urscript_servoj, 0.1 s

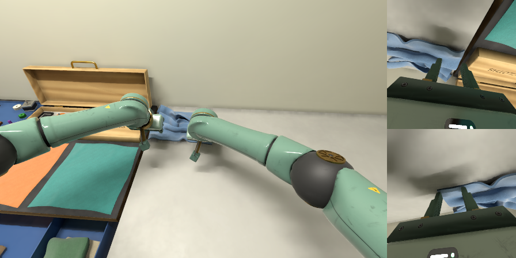R joints 79 -7 -90 47 62 -72 87, 658 44 818, 55 1 -84, -1 100 0, 46. L joints 76 40 -81 87 66 -75 79, 645 239 854, 54 3 -84, -6 100 0, 46. Torso joints 290. Base. Head 9 43. Camera 167 13 1331, 72 11 -68, 15 -99 0
servoj([1.3722, -0.1271, -1.5704, 0.8160, 1.0867, -1.2619, 1.5105]) # right
rq_move(148) # right
servoj([1.3262, 0.6966, -1.4054, 1.5167, 1.1540, -1.3124, 1.3845]) # left
rq_move(148) # left
set_torso([0.290])
set_base([0.000, 0.000, 0.0000])
set_head([0.1515, 0.7513])

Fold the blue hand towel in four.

servoj([1.3697, -0.0640, -1.5726, 0.8977, 1.0832, -1.2541, 1.4816]) # right
servoj([1.3267, 0.6954, -1.4055, 1.5154, 1.1545, -1.3134, 1.3846]) # left
set_base([0.000, 0.000, 0.0001])
